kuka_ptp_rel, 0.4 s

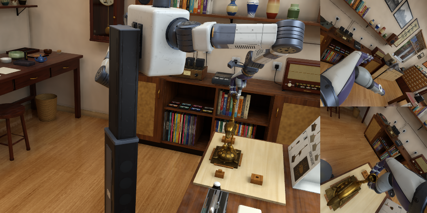R joints 102 52 -124 123 92 -29 -14, 417 -113 332, 0 0 -100, 23 97 0, 23, tips 15 27 124, 23 65 125, 6 66 125, -10 43 56, -22 42 51. L joints -29 12 86 131 102 -67 43, 265 492 533, 79 -59 -14, -60 -80 -4, 96, tips 15 12 123, 21 -106 124, 4 -106 125, -13 -107 122, -28 -104 102. Torso joints 886. Base. Camera -566 -1277 782, 42 84 -34, 90 -43 6

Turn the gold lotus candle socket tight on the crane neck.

R: GRIP(24.3)
R: SET_thumb({thumb_x -1.2, thumb_y -24.5, thumb_z 7.1})
R: SET_index({index_x 1.6, index_y 13.6, index_z 3.7})
R: SET_middle({middle_x 0.0, middle_y 13.5, middle_z 4.4})
